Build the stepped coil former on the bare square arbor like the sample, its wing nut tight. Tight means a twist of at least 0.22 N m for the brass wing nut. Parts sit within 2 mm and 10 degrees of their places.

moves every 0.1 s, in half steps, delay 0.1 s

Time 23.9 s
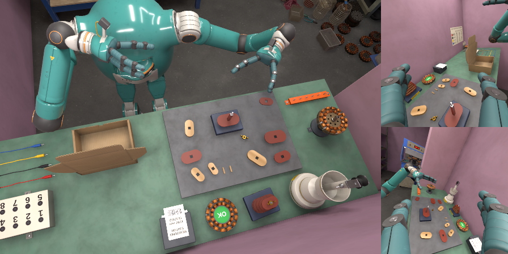C570 R479653359598512484490456411126t500425646i512574647m488574647e394703328 L571686365441510420423525559126t500575645i512426647m488426647e584743448

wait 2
L495500496500502500500
L491500489
L484500482500504500500
L476500478501508502500
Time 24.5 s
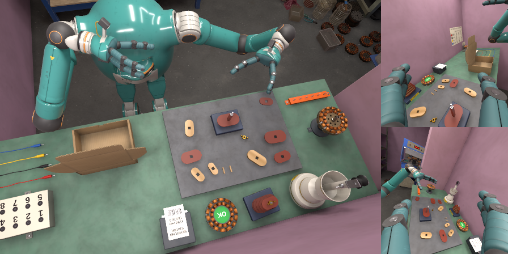C570 R479653359598512484490456411126t500425646i512574647m488574647e394703328 L570686364441510420424525560126t500575645i512426647m488426647e584743447

L470500472503510501500e506496472
L464498466502510499500e506496465
L454498463502512499500e506494462
L448498460503514501500e508492461
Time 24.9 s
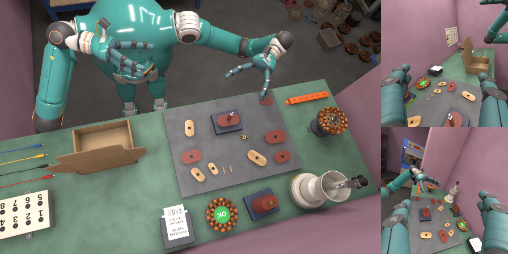C570 R479653359598512483490456411126t500425646i512574647m488574647e394703328 L562686357435511425429524566126t500575645i512426647m488426647e585742441

L441500457503514501500e508490457
L434500457502516499500e506486455
L427500457502518496500e506482451
L420500459504518495500e507478448
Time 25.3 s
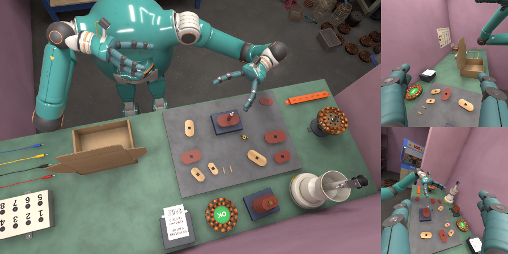C570 R479653359598512483490456411126t500425646i512574647m488574647e395703328 L549686348426513434437523574126t500575645i512426647m488426647e587739432

L416502459507518496500e505476446
L412506464506518494500
L408508469505518492500
L409510474506516491500
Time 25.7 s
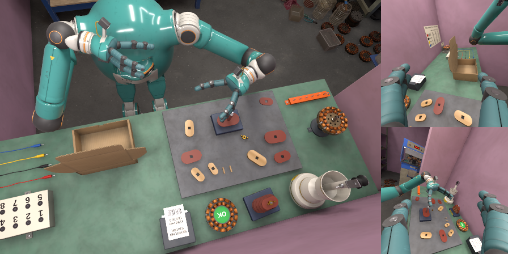C570 R479653359598512483490456411126t500425646i512574647m488574647e394703328 L530687340419519445449523583126t500575645i512426647m488426647e588734420

L409512478506516491500
L410518483506516491500e501460454
L413522488507514488500e501454458
L418526492508512487500e499452462
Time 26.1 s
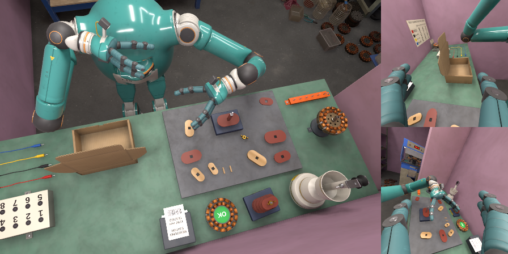C570 R479653359598512483490456411126t500425646i512574647m488574647e395703328 L510691335414528456461521590126t500575645i512426647m488426647e588726409

L425528494507510488500e497452466
L433534496506510487500e496452469
L441538501507508486500e497452471
L449536502507506486500e495450474
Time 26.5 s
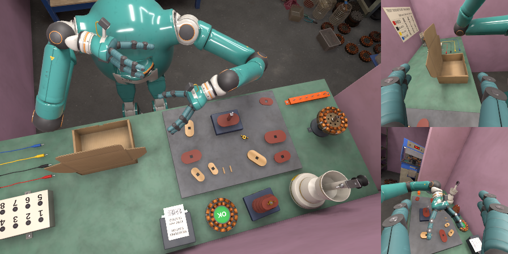C570 R479653359598512484490456411126t500425646i512574647m488574647e394703328 L494697334415539465471520594126t500575645i512426647m488426647e588716401

L456538502507504486500e497450481
L464538504507502488500e496448486
L472542504508502487500e498454489
L481538503507500488500e498458494
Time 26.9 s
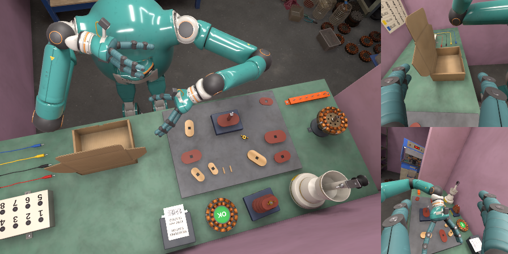C570 R479653359598512484490456411126t500425646i512574647m488574647e395703328 L485706335418549470475517595126t500575645i512426647m488426647e587705397

L486536504505498490500e496456498
L491538504507498488500e500460500
L495532503506498491500e498462501
L499530503506496491500e499470503
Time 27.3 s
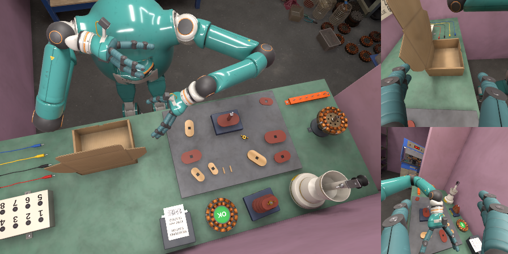C570 R479653359598512484490456411126t500425646i512574647m488574647e395703328 L482714335423557472475514596126t500575645i512426647m488426647e586696396

L504526502505496492500e499470506
L507524503503496493500e496472505
L507522503504496495500e500476507
L507518503504496495500e499478506
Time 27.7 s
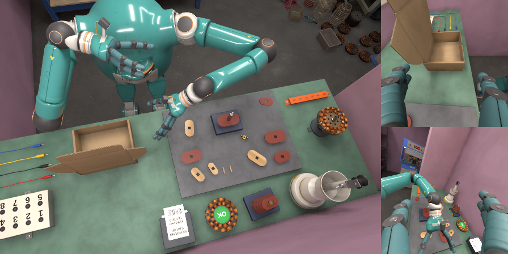C570 R479653359598512484490456411126t500425646i512574647m488574647e394703328 L483720336426561471473513595126t500575645i512426647m488426647e586689397

L506514501502496496500e498482504
L506512501503496498500e498484504
L506510501503496498500
L504506499
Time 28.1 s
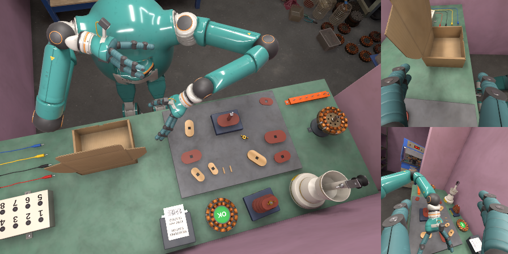C570 R479653359598512484490456411126t500425646i512574647m488574647e395703328 L484723336429564471470511595126t500575645i512426647m488426647e586685398

L503506501
hold
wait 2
R500498500
R501494497494500499500
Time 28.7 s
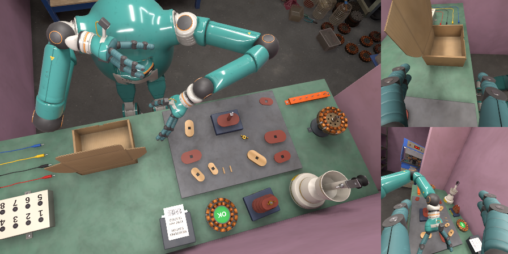C570 R479653359598512484490456411126t500425646i512574647m488574647e394703328 L485724336429564470470511595126t500575645i512426647m488426647e586685398

R500490493488502496500
R498484489482504495500e481490500
R498476487475504495500e472484501
R497470485468506495500e471482503
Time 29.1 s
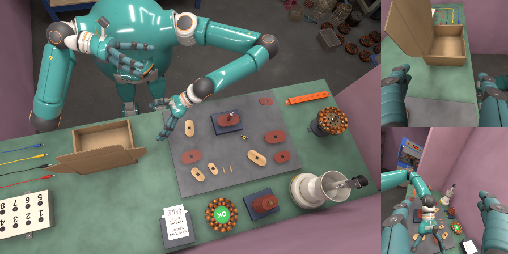C570 R479650357598508481487448416126t500425646i512574647m488574647e393702328 L485724336429564470470511595126t500575645i512426647m488426647e586685398

R496464483461508492500e469482504
R494460480454510492500e462482504
R490456478447512492500e459478507
R487448480440514492500e452474510
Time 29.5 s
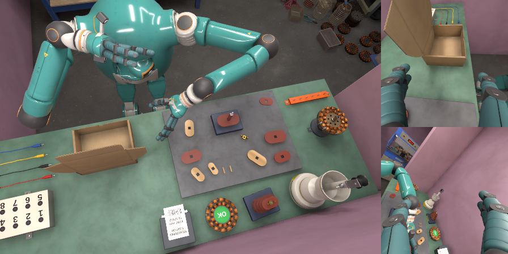C570 R478642353597495474479425437126t500425646i512574647m488574647e386698329 L485724336429564470470511595126t500575645i512426647m488426647e586685398

R484446482433516493500e449472514
R478442485426520496500e446470516
R475442488420522498500e442470521
R473442491413526499500e438468526
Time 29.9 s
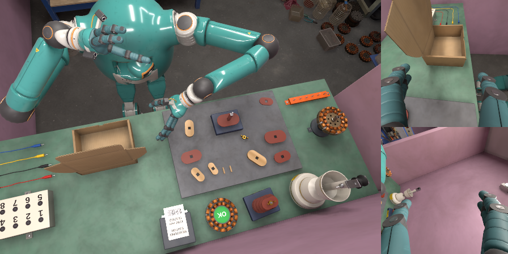C570 R474629349592475470470406486126t500425646i512574647m488574647e375691331 L485724336429564470470511595126t500575645i512426647m488426647e586685398

R468442499408530503500e439466531
R467446505403534506500e436468534
R466454510397536507500e434470541
R467462515393540512500
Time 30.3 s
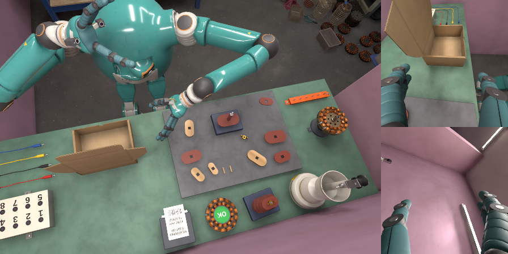C570 R467617349586456474477421556126t500425646i512574647m488574647e361684338 L485724336429564470470511595126t500575645i512426647m488426647e586685398

R467472519391542516500
R468482524388544518500
R469496522386546522500
R472510519386546527500
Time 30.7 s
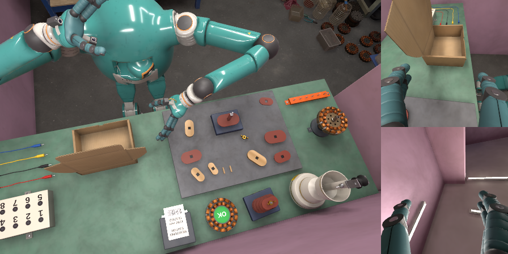C570 R460612354585449487508489599126t500425646i512574647m488574647e347678349 L485724336429564470470511595126t500575645i512426647m488426647e586685398

R471522514385546530500
R468534506388546533500
R466546499390544536500
R461556492393540541500e455490584
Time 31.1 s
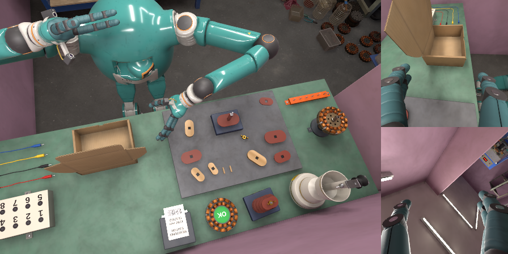C570 R454618356593462496531570564126t500425646i512574647m488574647e334673365 L485724336429564470470511595126t500575645i512426647m488426647e586685398

R455566482396538546500e458492590
R446570476400536549500e463498589
R437576470408532553500e469502587
R428578463416528558500e474506584
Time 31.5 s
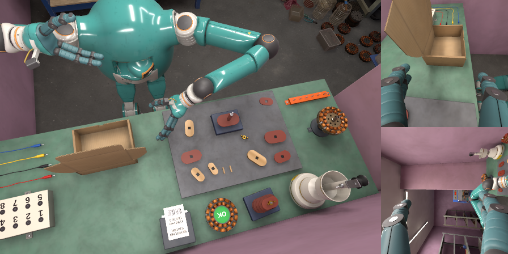C570 R443633351599490488509599489126t500425646i512574647m488574647e325672383 L485724336429564470470511595126t500575645i512426647m488426647e586685398

R418578463423524558500e480510582
R410578465431522559500e484512582
R404576467440518561500e488514577
R400572472448514560500e493516569
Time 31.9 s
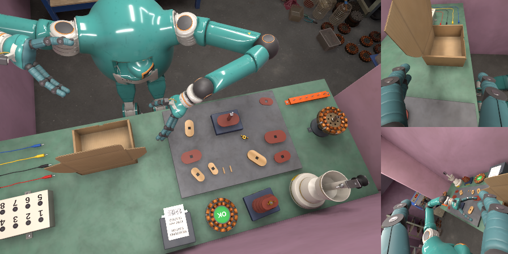C570 R425651343593519468465572440126t500425646i512574647m488574647e320674402 L485724336429564470470511595126t500575645i512426647m488426647e586685398

R399568478459512558500e495518565
R399562485466510554500e498516563
R402558493472508552500e501516559
R406554499479506548500e503516553
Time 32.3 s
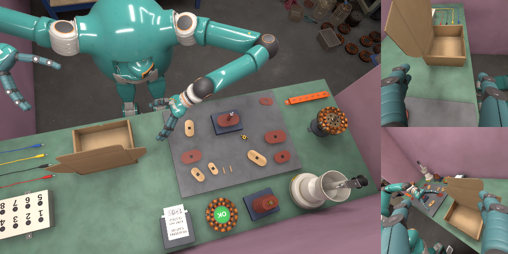C570 R403665338577542452438531428126t500425646i512574647m488574647e319678417 L485724336429564470470511595126t500575645i512426647m488426647e586685398

R413550502485506543500e505516544
R422542505489504538500e505516540
R433536508493502533500e505512533
R444530510494502528500e504510528
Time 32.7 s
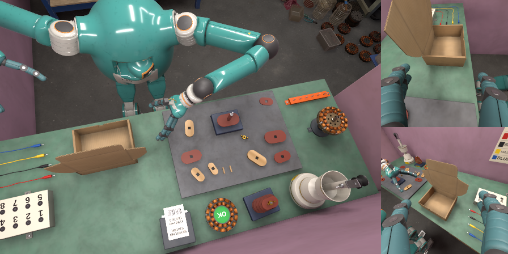C570 R384676338560557444431502428126t500425646i512574647m488574647e320682427 L485724336429564470470511595126t500575645i512426647m488426647e586685398

R454526511497502521500
R465520509498500516500
R477514505499500510500
R489506502
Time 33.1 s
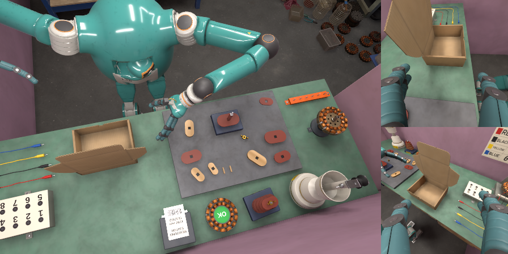C570 R375681340552563442431490428126t500425646i512574647m488574647e321684433 L485724336429564470470511595126t500575645i512426647m488426647e586685398

R497502499501500502500
R500500500501500502500
hold
hold
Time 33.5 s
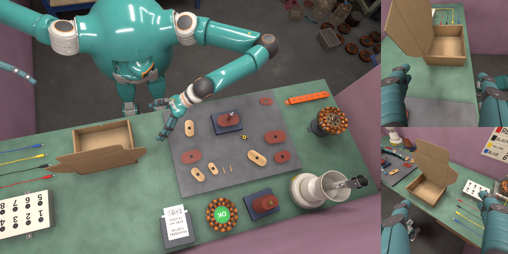C570 R374682340550564442431489428126t500425646i512574647m488574647e321684433 L485724336429564470470511595126t500575645i512426647m488426647e586685398

L486488504
L467472507
L446456512
L432448516e465462454
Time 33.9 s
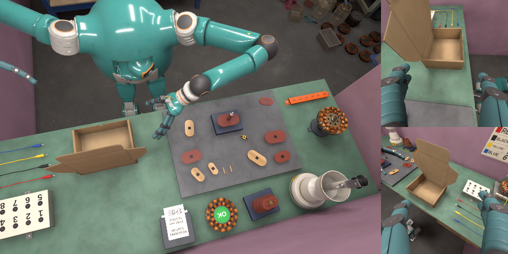C570 R374682341550564442431489428126t500425646i512574647m488574647e321684433 L480720337429564470470511595126t500575645i512426647m488426647e585684396

L424442519e456458447
L423438517
L424440516500498500500
L432448516
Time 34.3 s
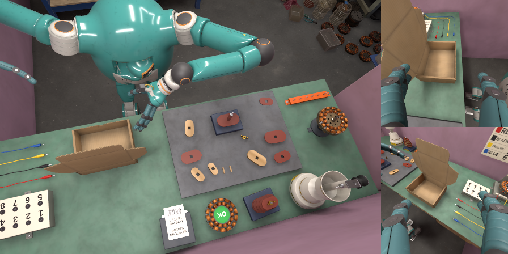C570 R374682340550564442431489428126t500425646i512574647m488574647e321684433 L464707341429564470470510595126t500575645i512426647m488426647e576676385

L447458513
L465470509
L483486504
L496496501
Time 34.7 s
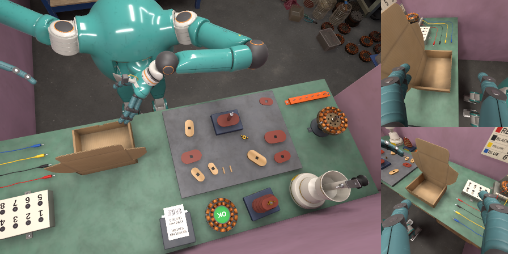C570 R374682340550564442431489428126t500425646i512574647m488574647e321684433 L453699343429564470469510595126t500575645i512426647m488426647e567669378

hold
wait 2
B500502500
B500504500
B500508501
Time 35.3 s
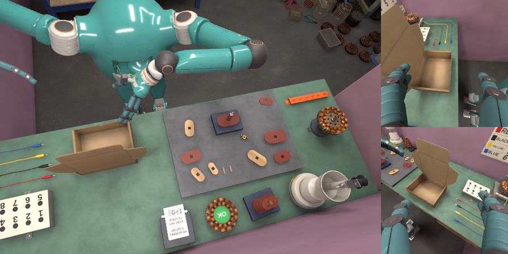C570 R374682340550564442431489428126t500425646i512574647m488574647e321684433 L453699343429564470469510595126t500575645i512426647m488426647e567669377

B500511501
B500514501
B500517501
B500520502
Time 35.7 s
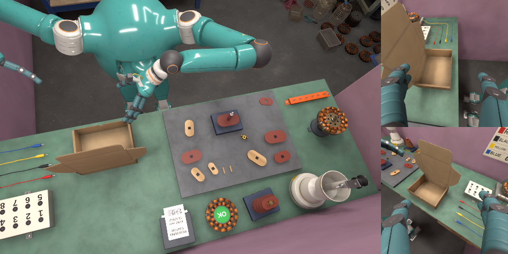C570 R379682341551564442431489428126t500425646i512574647m488574647e326684434 L458699344429564470469510595126t500575645i512426647m488426647e571669378

B501523502
B501525502
B500527502
B500530503
